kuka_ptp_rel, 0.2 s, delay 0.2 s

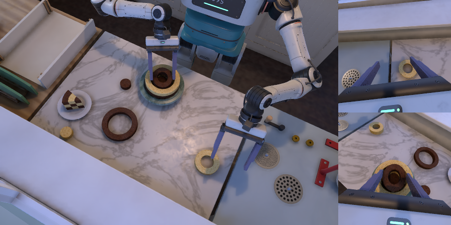R joints 62 48 -62 141 -127 89 56, 417 -110 978, 52 26 -81, 44 -90 0, 84. L joints 68 38 -52 89 -133 86 40, 664 258 1013, 60 3 -80, 5 -100 0, 111. Torso joints 367. Base. Camera 980 111 1914, -40 -13 -91, -39 92 4

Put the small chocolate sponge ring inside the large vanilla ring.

R: PTP_REL {A1 -0.04, A2 0.01, A3 -0.03, A4 -0.04, A5 -0.06, A6 -0.05, A7 -0.03}
R: GRIP(105.2)
